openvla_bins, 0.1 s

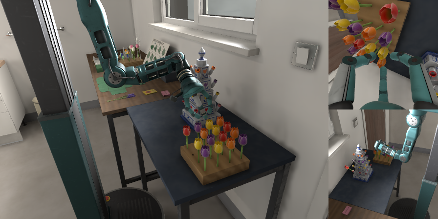R 161 16 879, 47 86 19, 5 -24 97, 39, tips 0 -28 152, 24 14 153, -24 14 153. Base. Camera 608, -7 -88 -46

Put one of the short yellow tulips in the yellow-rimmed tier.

131 134 129 128 128 128 67 128 128 128 128 128 128 128 128 128 128 128 128
